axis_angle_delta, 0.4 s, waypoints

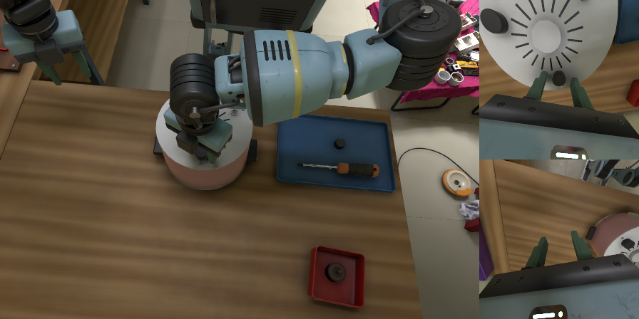R 340 -356 210, 0 1 -100, -43 90 1, 46. L 454 -88 155, 0 0 -100, 45 89 0, 46. Base. Camera 718 -31 730, -40 4 -92, -7 100 7

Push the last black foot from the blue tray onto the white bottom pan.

right position: 0.0 0.0 0.0
left position: -0.8 2.3 3.1; rotation: 0.79 0.61 -0.09 0.1
base: 0.0 0.0 0.0
